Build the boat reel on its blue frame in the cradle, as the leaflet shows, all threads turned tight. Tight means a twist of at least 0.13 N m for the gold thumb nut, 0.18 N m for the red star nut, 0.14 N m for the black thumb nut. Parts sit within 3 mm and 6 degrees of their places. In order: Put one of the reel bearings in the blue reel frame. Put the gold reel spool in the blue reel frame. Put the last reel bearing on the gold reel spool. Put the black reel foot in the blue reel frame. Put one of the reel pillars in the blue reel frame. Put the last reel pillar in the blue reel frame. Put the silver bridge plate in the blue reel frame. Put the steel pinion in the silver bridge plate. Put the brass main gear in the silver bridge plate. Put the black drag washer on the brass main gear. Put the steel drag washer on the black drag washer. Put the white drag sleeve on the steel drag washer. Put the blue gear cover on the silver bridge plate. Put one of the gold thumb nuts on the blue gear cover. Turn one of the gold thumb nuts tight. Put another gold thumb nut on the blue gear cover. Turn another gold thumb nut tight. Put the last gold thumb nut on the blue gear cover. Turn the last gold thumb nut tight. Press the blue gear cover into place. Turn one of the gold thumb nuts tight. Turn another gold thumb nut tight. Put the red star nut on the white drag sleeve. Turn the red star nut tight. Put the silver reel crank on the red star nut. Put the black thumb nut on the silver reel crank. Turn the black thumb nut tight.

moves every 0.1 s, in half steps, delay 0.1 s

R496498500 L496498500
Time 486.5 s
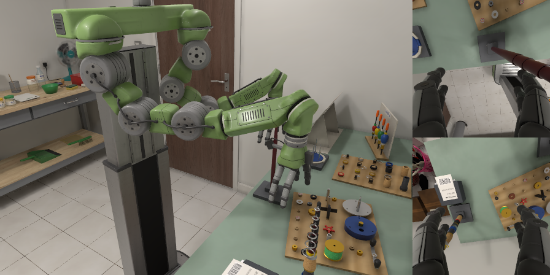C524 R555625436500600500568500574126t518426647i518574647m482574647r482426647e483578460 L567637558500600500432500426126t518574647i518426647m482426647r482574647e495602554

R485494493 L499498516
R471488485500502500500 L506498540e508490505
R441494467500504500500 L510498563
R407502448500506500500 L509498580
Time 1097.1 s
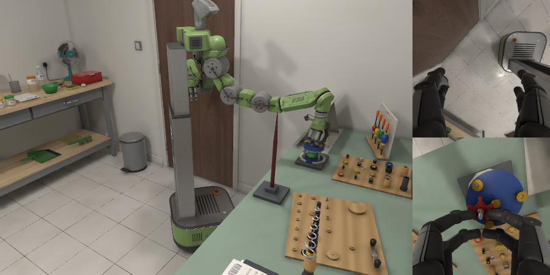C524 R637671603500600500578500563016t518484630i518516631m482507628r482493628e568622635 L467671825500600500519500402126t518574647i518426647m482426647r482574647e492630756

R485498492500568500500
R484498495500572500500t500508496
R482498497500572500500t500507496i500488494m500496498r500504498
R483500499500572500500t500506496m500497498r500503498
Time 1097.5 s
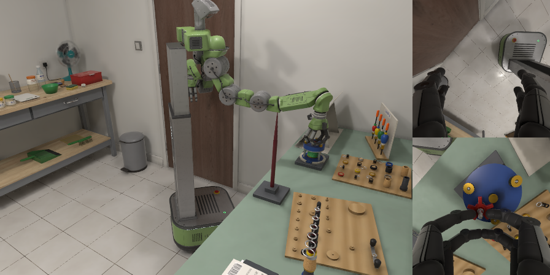C524 R634670602500600500597500524015t519484631i518515632m482506628r482494628e566621635 L467671825500600500519500402126t518574647i518426647m482426647r482574647e492630756

R482500502500570500500i500490495m500498499r500502499e487500504
R482500502500570500500t500505497i500491495m500499499r500501499e489502504
R482500504501572502500t500504498i500492496m500501500r500499500e489502506
R483498506501572502500t500505497i500491495m500499499r500501499
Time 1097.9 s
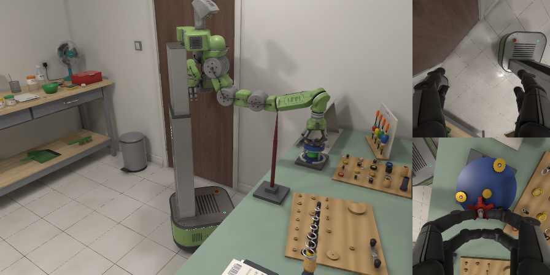C524 R631670602501600500597499474015t518484631i518515632m482507628r482494628e563620636 L467671825500600500519500402126t518574647i518426647m482426647r482574647e492629756

R484498508500572500500i500489495m500498499r500502499
R486500509500566500500t500506496i500488494m500496498r500504498
R490500508500542500500t500507496i500487493m500496498r500504498
R493498504500518500500i500486493m500495498r500505498
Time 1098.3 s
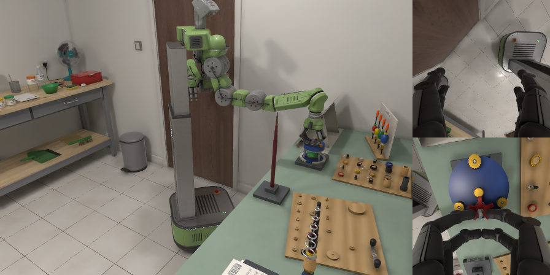C524 R629670603500600500572500431015t518484631i518516632m482507628r482494628e560620637 L467671825500600500519500402126t518574647i518426647m482426647r482574647e492629756

Rr500505497
hold
R496500501500504500500i500486492
R493500504500520500500
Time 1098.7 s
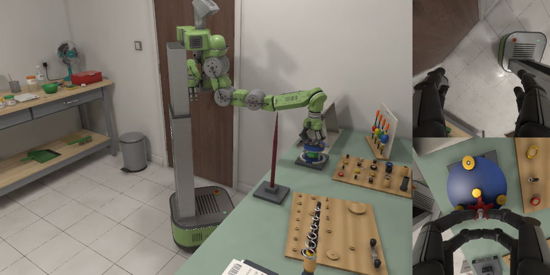C524 R628670604501600500566500425015t518484631i518516632m482506628r482494628e560619638 L468671825500600500519500402126t518574647i518426647m482426647r482574647e492629756

R490500508500540500500
R491500509499552503500
R491500511501550502500
R492500509500534500500
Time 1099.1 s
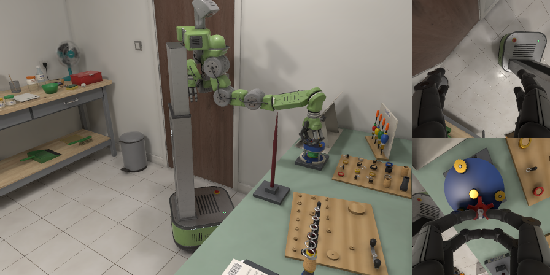C524 R628670605500600500547500412015t518484631i518516632m482506628r482494628e559618638 L467671825500600500519500402126t518574647i518426647m482426647r482574647e492629756

hold
hold
hold
R494500506500522500500
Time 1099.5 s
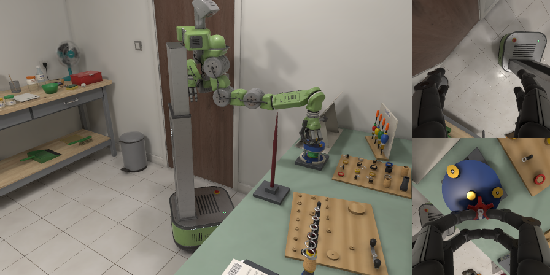C524 R627670606501600500534500406015t518484631i518516632m482506628r482494628e558618639 L468671825500600500519500402126t518574647i518426647m482426647r482574647e492629756

R493500511500544500500
R494500513501554502500
R494500513501550502500
R495500510500534500500
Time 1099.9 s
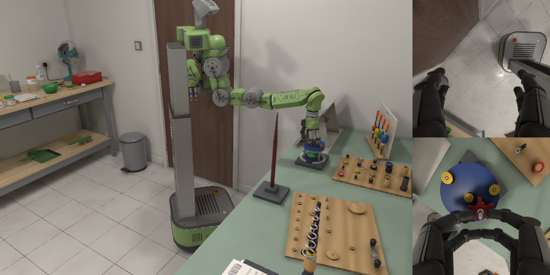C524 R627670607501600500511500401016t518484631i518516632m482506628r482494628e557617640 L467671825500600500519500402126t518574647i518426647m482426647r482574647e492629756

hold
hold
hold
R496500501501498502500t500504498i500492496m500498498r500502498
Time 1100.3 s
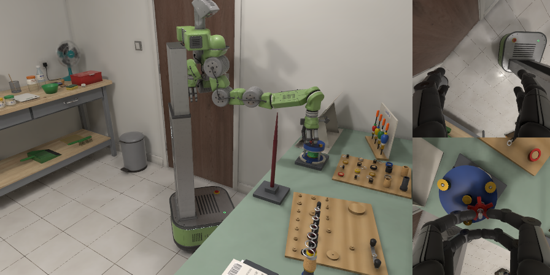C524 R627670608501600500497500400016t518484631i518516632m482506628r482494628e557616640 L467671825500600500519500402126t518574647i518426647m482426647r482574647e492629756

R496500501501492502500t500501500i500499500m500499500r500501500
R496498501498488501500t500499500i500501500m500501500r500499500
R496496499498488501500t500498500i500502500m500502500r500498500e502508499
R496496501500492500500t500496500i500503500m500503500r500497500
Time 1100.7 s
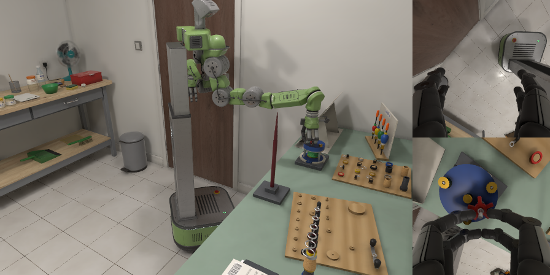C524 R627670607500600500503500400017t518484631i518517632m482507628r482493628e557616640 L467671825500600500519500402126t518574647i518426647m482426647r482574647e492629756

Rt500496500i500503500m500503500r500497500
Rt500493500i500507499m500512501r500488501
Rt500496500i500505499m500512502r500488502
Ri500502499m500511502r500489502
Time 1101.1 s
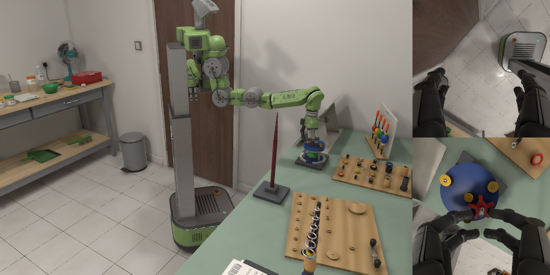C524 R627670608500600500505500400030t518477631i518523632m482516629r482484629e557617640 L467671825500600500519500402126t518574647i518426647m482426647r482574647e492629756

Ri500500499
Rr500497501
hold
R497500499500496500500
R499502498500492500500t500502500i500499500r500501500
